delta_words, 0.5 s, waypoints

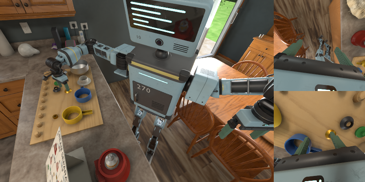R -515 688 724, 0 100 -1, -87 1 48, 71. L 391 409 223, 0 100 0, -100 0 -1, 110. Base. Camera 797, 4 69 72, 100 -6 0

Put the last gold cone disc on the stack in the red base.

R left 31 down 47 away 56 cw 5 L right 0 tipaway 0 B500500500
